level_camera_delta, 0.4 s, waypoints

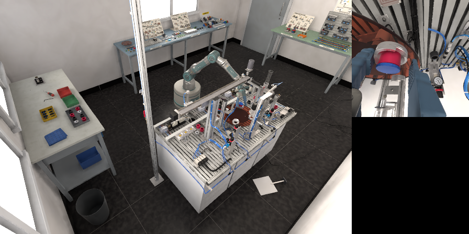R 730 1306 1592, 26 79 -55, 96 -16 23, 74. Base. Camera 2240, 0 68 73, 100 0 0

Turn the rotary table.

R493471544501499499498 B500500500
